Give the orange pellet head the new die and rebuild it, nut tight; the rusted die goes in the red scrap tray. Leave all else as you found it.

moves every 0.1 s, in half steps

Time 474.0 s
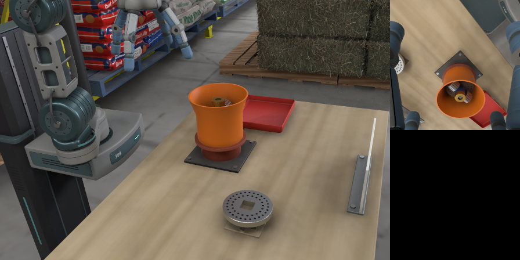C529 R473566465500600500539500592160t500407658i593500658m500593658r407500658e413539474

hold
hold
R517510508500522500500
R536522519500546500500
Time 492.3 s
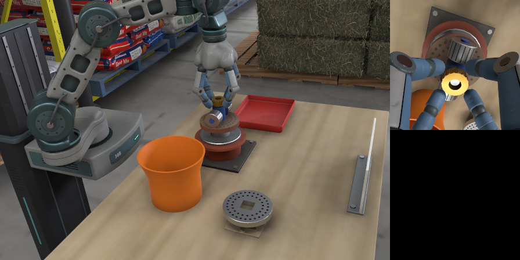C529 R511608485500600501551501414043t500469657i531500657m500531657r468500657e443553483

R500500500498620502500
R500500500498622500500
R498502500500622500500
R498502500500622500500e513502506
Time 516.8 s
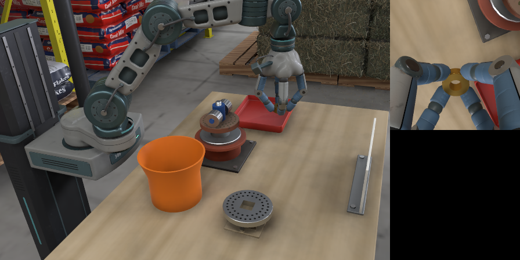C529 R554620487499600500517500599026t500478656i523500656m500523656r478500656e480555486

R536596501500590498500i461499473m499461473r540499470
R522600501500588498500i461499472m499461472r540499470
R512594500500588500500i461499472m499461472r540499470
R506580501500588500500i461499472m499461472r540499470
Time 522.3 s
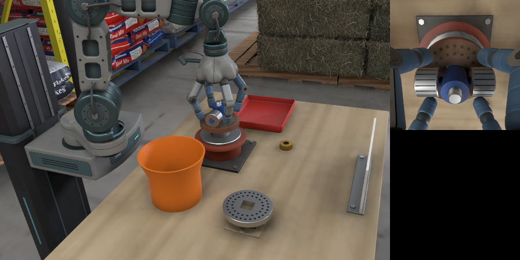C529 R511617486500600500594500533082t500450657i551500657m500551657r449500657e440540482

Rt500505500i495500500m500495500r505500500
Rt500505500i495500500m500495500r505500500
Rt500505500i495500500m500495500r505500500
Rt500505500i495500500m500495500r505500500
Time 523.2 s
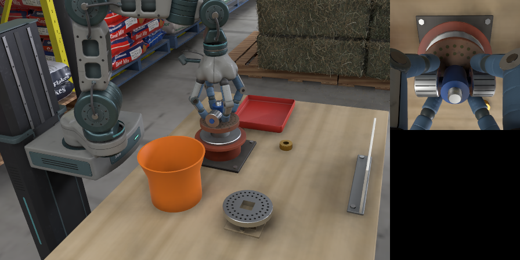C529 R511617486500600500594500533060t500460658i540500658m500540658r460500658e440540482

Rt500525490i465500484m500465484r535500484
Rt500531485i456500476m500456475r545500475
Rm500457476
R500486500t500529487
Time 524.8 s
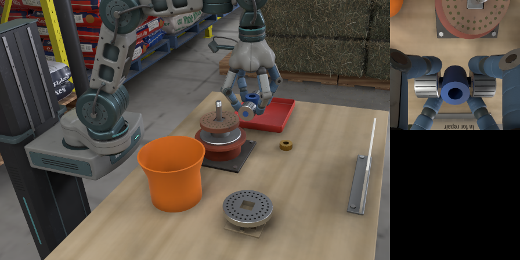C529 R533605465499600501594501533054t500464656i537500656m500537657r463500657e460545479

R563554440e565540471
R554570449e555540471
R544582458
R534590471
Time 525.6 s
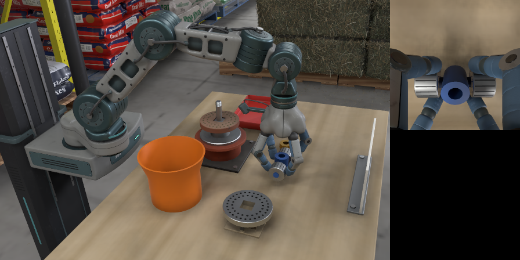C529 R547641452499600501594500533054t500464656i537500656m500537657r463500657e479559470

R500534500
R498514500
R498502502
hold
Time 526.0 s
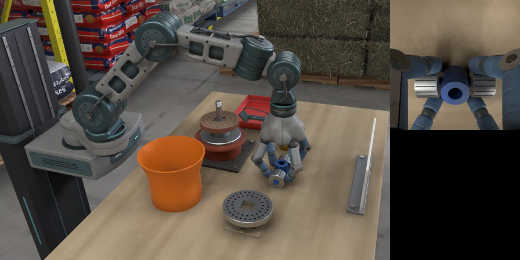C529 R547644452500600500594500533054t500464656i537500656m500537657r463500657e480560470

hold
Rt500527488i460499479m500460478r541499477
R500502500t500513495i479500492m500479492r521500492
Rt500499500i501500500m500501500r499500500
R500500500t500498500i502500500m500502500r498500500
Rt500496500i504500500m500504500r496500500
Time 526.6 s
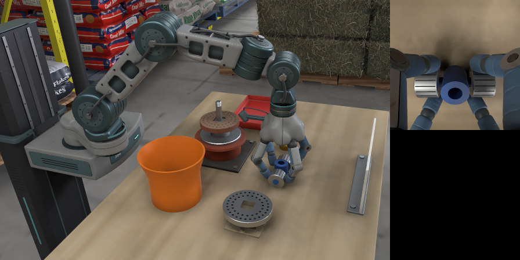C529 R547644452500600500594500533059t500461656i540500657m500539657r460500657e480560470

Rt500488500i511500500m500512500r488500500
Rt500473500i526500500m500527500r473500500
Rt500469500i531500500m500532500r469500500
Rt500480500i522500500m500522500r479500500
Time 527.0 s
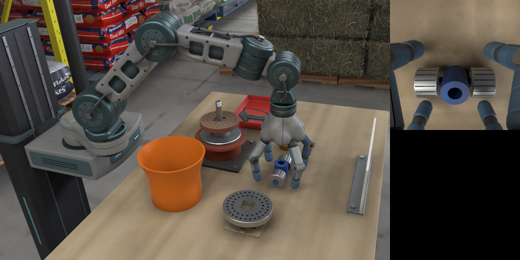C529 R547644452500600500594500533116t500431657i566500657m500566658r434500658e480560470

Rt500493500i510500500m500510500
Rm500502500
hold
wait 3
R500486500
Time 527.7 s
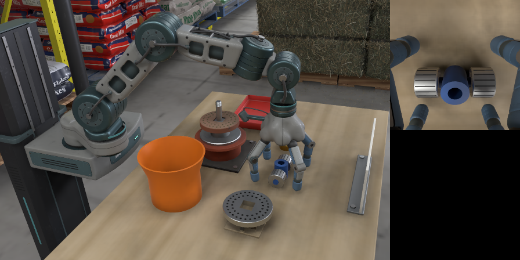C529 R547644452500600500594500533124t500429657i572500657m500571658r428500658e480560470

R500468500
R500442502
R497418504
R491404509
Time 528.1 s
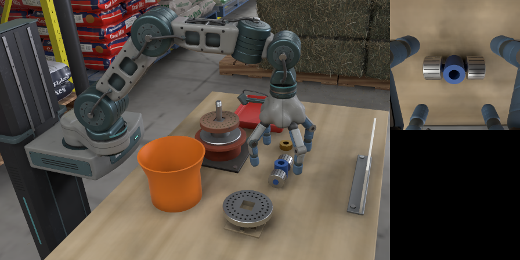C529 R546630453500600500594500533124t500429657i572500657m500571658r428500658e478557471

R482402516
R472406528
R460414539
R449426549e445468518
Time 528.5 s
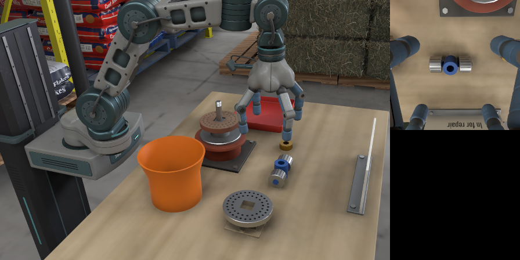C529 R540611459500600500594500533124t500429657i572500657m500571658r428500658e470550475

R440438556
R433450561
R428460567
R425472570
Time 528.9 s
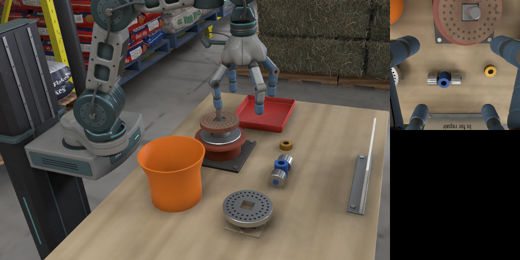C529 R525601472501600500594499533124t500429657i572500657m500571658r428500658e455543480

R425480570
R435494561
R449510549
R467536532
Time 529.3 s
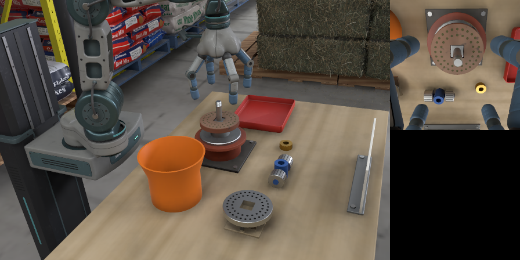C529 R512601484501600500594499533124t500429657i572500657m500572658r428500658e441540482

R483564518
R493582507
R496586501
R498574500
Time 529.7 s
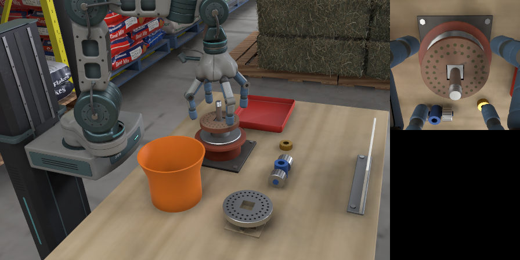C529 R511618485500600500594500533124t500429657i572500657m500571658r428500658e440540482

R500554500
R500530500
hold
R500502500
R500500500
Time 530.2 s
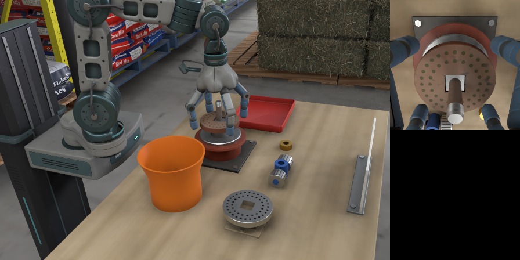C529 R511623486500600500594500533124t500429657i572500657m500571658r428500658e441540482

Rt500502500i498500500m500499500r501500500
Rt500506500i495500500m500495500r505500500
Rt500506500i495500500
Rt500506500i495500500m500495500r505500500
Rt500506500i495500500m500495500r505500500
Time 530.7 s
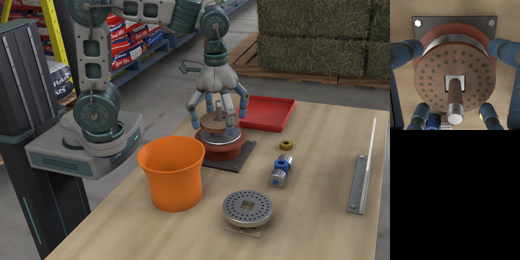C529 R511623486500600500594500533113t500435657i567500657m500567658r433500658e441540482

Rt500506500i495500500m500495500r505500500
Rt500506500i495500500m500495500r505500500
Rt500500501i495500500m500495500r505500500
Ri495500500m500500499r505500500
Rt500508500i489500500m500489500r511500500
Rt500523497i470500496m500470496r530500496
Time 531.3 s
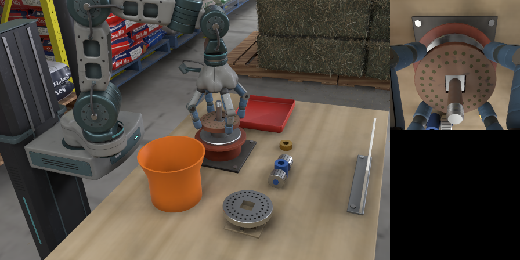C529 R511623486500600500594500533102t500440658i561500658m500562657r439500658e441540482

Rt500533492i452500487m500452488r548500487
Rt500535491i449500484m500449485r551500484
R500490500m500449485
R502478500t500533492
R502454500
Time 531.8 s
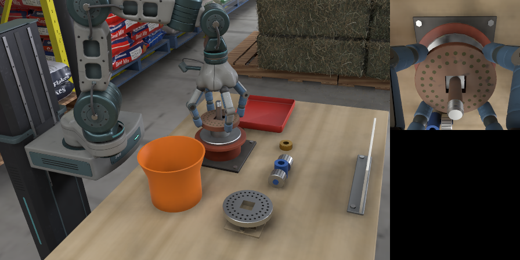C529 R511621486499600500594500533101t500442657i560500658m500561657r440500658e441540482

R502430500
R502412502
R503398507
R514410518
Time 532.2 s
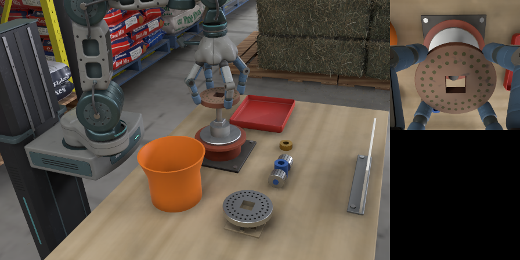C529 R512603486500600500594500533101t500442657i560500658m500561657r440500658e439540483

R527440538
R542476559
R554500574
R561518583
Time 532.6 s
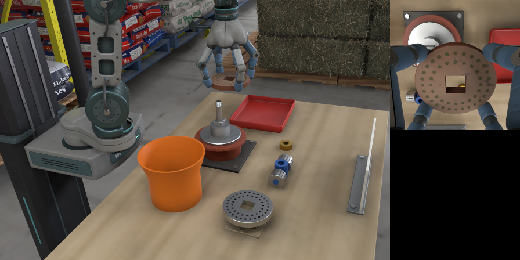C529 R521599499500600500594500533101t500442657i560500658m500561657r440500658e448540488

R564526588e570512532
R562528588
R561526585
R561530583
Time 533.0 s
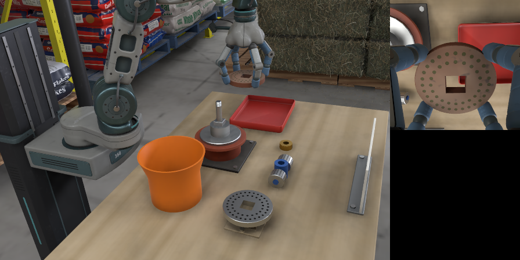C529 R534606518499600500594501533101t500442657i560500658m500561657r440500658e463543497

R561536583
R556546575i450501484r550501484
R549560568i450501484r550501484
R537576554i450502484r550502484
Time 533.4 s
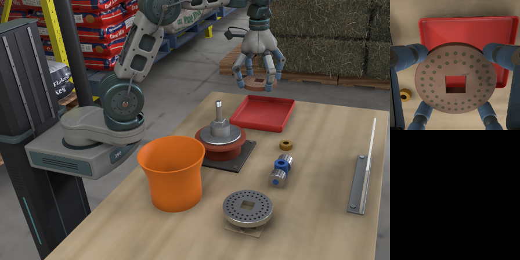C529 R545619534499600500594501533101t500442657i560500658m500561657r440500658e477549507

R527588538i450502484r550502484
R517586523i450502484r550502484
R507570509i450502484r550502484
R500542502i450502484r550502484
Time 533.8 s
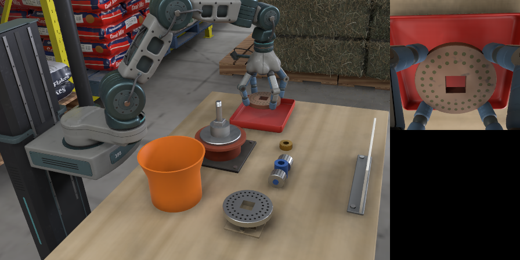C529 R549636538499600500594501533101t500442657i560500658m500561657r440500658e483554512

R498514498i450502484r550502484
Ri450502484r550502484
Ri450502484r550502484
Ri450502484r550502484
R498494500i450502484r550502484
Ri450502484r550502484
R498492500i450502484r550502484
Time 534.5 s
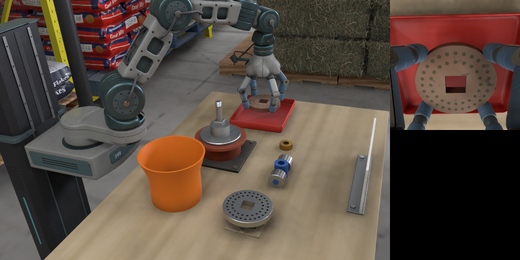C529 R549637538500600500594500533101t500442657i560500658m500561657r440500658e484554512

Ri450502484r550502484
R498494500i450503484r550503484
Ri450503484r550503484
Ri450503484r550503484
R498498500i450503484r550503484
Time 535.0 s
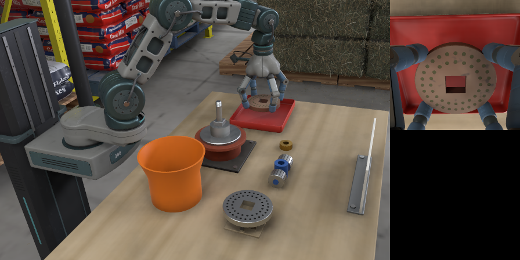C529 R548637538500600500594500533101t500442657i560500658m500561657r440500658e484554512

R498512500i450503484r550503484
R498526500i450503484r550503484
R498530500i450503484m500449484r550503484
R500526500i450503484r550503484
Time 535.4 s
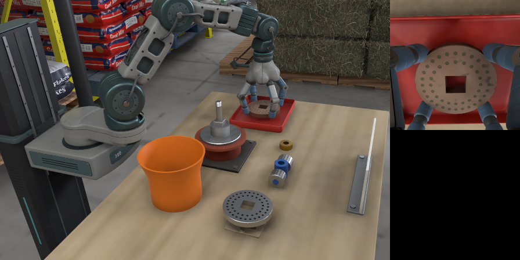C529 R548643538500600500594500533101t500442657i560500658m500561657r440500658e485555512

R498518500i450503484r550503484
R498510500i450503484r550503484
R500502500i450503484r550503484
Ri450503484r550503484
Ri450503484r550503484
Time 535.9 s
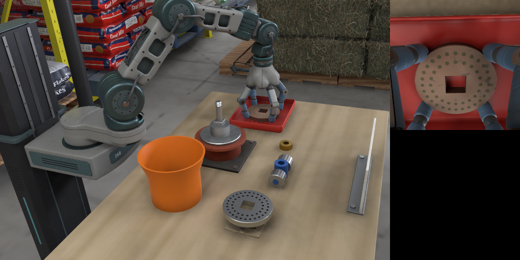C529 R548646538500600500594500533101t500442657i560500657m500561657r440500658e485556512

Ri450503484r550504484
R498500500t500524496i463503492m500462492r537503492
Rt500507499i489501499m500489499r511501499
Rt500499500i501500500m500501500r499500500
Rt500497500i503500500m500503500r497500500
Rt500494500i505500500m500505500r495500500
Rt500487500i512500500m500511500r488500500
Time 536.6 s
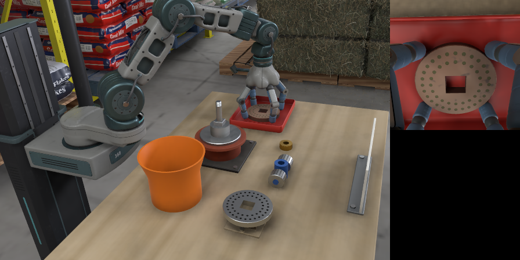C529 R548646538500600500594500533111t500436657i564500657m500566657r435500658e485556512

Rt500490500i509500500m500509500r491500500
Rt500495500i505500500m500504500r495500500
hold
Rm500499500
R500494500
R500474500m500499500
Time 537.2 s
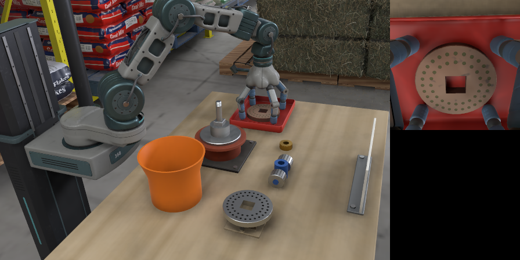C529 R548646538500600500594500533125t500428657i571500658m500572657r428500658e485556512

R500450500
R500422498
R497404492
R495396477
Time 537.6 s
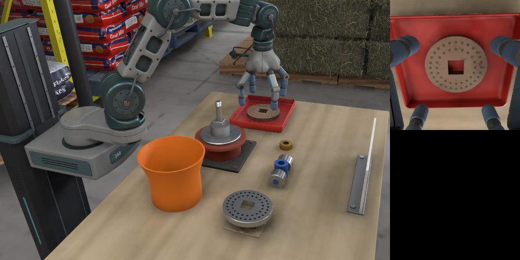C529 R548631538500600500594500533124t500428657i571500658m500572657r428500658e482552511

R491402460e479486475
R487418436
R482436415
R478460400
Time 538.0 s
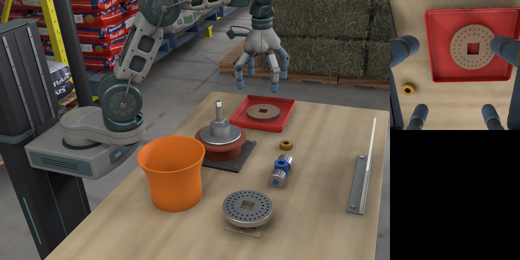C529 R546613525500600500594500533124t500428657i571500658m500572657r428500658e476549504

R476482396
R475498391
R475508391
R477516392
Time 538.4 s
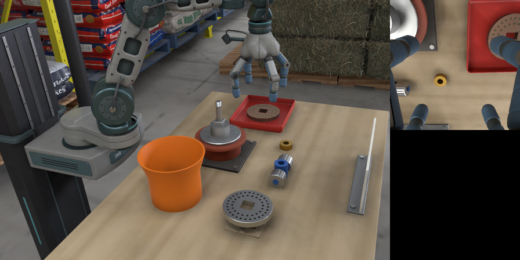C529 R541611502500600500594500533124t500428657i571500658m500572657r428500658e469546493

R477522392
R477524392
R475524393500498500500
R477522394
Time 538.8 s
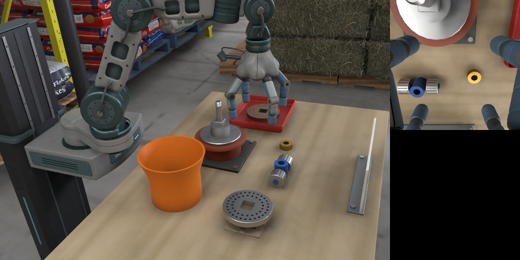C529 R536616480500600501594500534124t500428657i571500658m500572657r428500658e464546483

R477522394
R477522394
R477524394
R477524394
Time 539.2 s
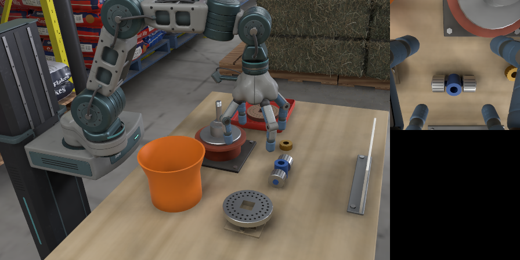C529 R531621457500600501594500534124t500428657i571500658m500572657r428500658e462547474

R477524394498500500500e495518453
R477522394
R477522394
R476522396
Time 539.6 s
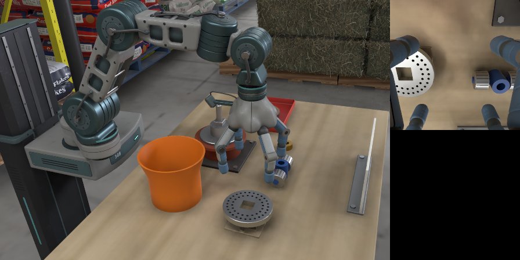C529 R527626434500600501594500534124t500428657i571500658m500572657r428500658e462551463

R476522400
R480518414
R487514438
R494508469
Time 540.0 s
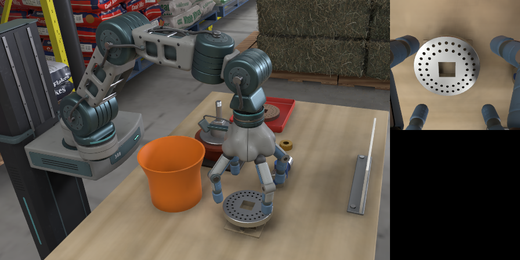C529 R523630416500600501594500534124t500428657i571500658m500572657r428500658e463556454

hold
hold
hold
R500500500
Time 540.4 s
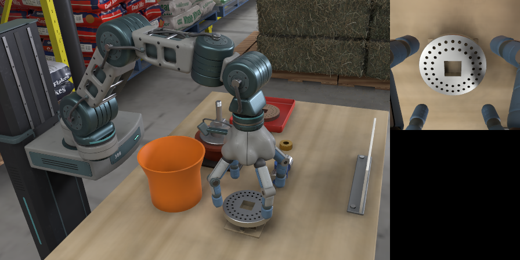C529 R523630415500600500594500534124t500428657i571500658m500572657r428500658e463556454

hold
R502500500
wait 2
R500500500
hold
R498506500
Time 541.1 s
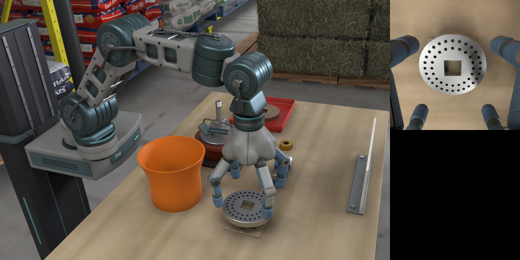C529 R523631415500600500594500534124t500428657i571500658m500572657r428500658e463556454

R494524499
R490540499500502500500
R492544499
R496534497
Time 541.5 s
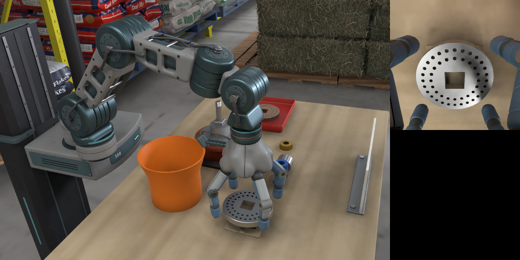C529 R521638414500600500594500533124t500428657i571500658m500572657r428500658e463556453

R500518500
hold
hold
Rt500502500i499500500m500499500
Rt500506500i495500500m500495500r504500500
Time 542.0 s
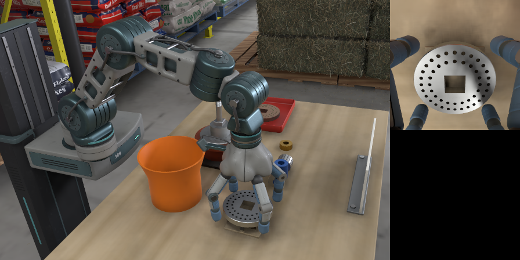C529 R521640414500600500594500533123t500429657i571500658m500571657r428500658e463557453

R500500500
Rt500506500i495500500m500495500r504500500
Rt500506500i495500500m500495500r504500500
Rt500506500i495500500m500495500r504500500
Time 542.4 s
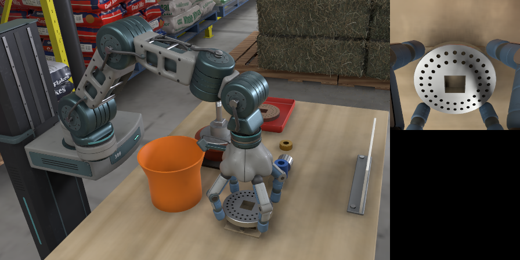C529 R521640414500600500594500533109t500437657i565500658m500565657r433500658e463557453

Rt500505500i495500500m500495500r504500500
Rt500500501i495500500m500495500r504500500
Ri495500500m500499500r504500500
Ri501500500r505500500
Rt500499500i501500500r500500499
Rt500513498i480500498m500479498r520500498
Rt500526495i460500491m500460492r538500492
Rt500534492i448500484m500449484r551500485
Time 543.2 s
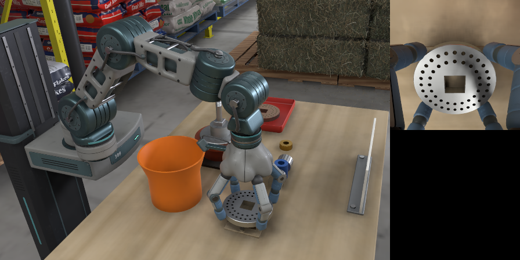C529 R521640414500600500594500533102t500440657i560500657m500560657r439500657e463557453

hold
R500486500
R500464500
R499432506
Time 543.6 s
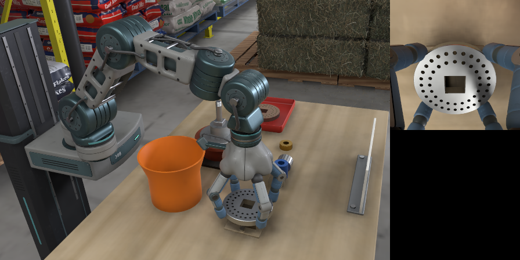C529 R521638414500600500594500534101t500440657i560500657m500560657r440500657e463556453

R498404514
R496390530
R493394548
R490408567
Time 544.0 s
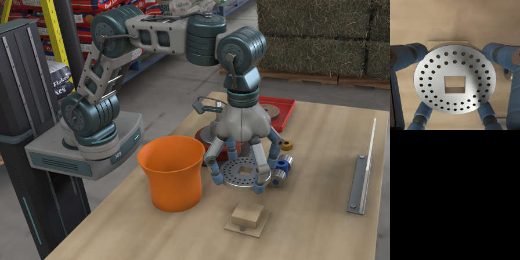C529 R521617420500600500594500533101t500440657i560500657m500560657r440500657e459551459

R488426583e468470542
R486444597e463470545
R485458603e461472547
R485472609
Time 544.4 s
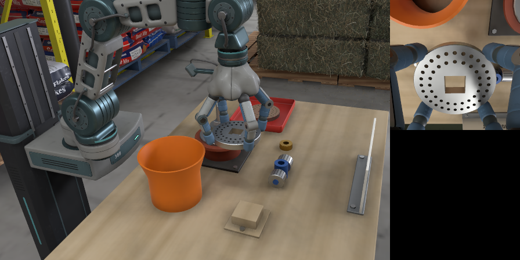C529 R518605439500600500594500533101t500440657i560500657m500560657r440500657e451545468

R484484611
R484490611
R486494611
R486496613
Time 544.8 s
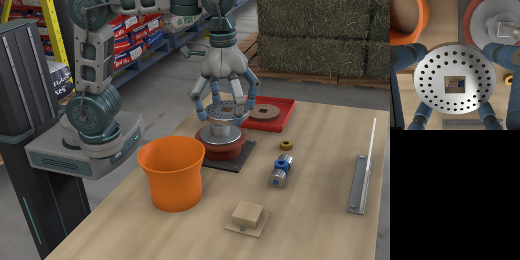C529 R514604462500600500594500533101t500440657i560500657m500560657r440500657e443541478

R484498611
R486496599
R489496579
R495496550
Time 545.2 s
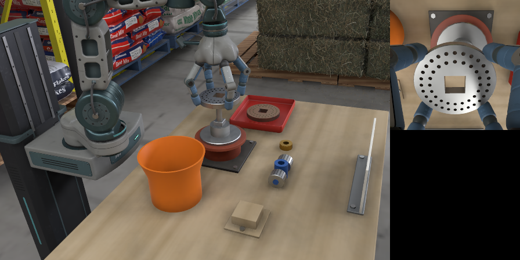C529 R511604483500600499594500533101t500440657i560500657m500560657r440500657e439539483

R497498522
R499496504
hold
hold
